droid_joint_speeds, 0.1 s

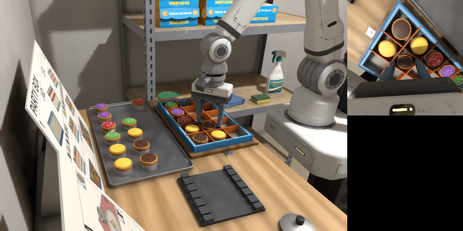R joints 0 13 131 0 35 -51, 434 1 828, 0 0 -100, 78 -63 0, 53. Torso joints 381. Base. Camera 760 723 1250, -25 -85 -46, -96 27 2

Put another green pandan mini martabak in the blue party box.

[0.13, 0.17, -0.48, 0.00, 0.32, -0.13, 0.52, -0.001, 0.000, 0.000, 0.00]
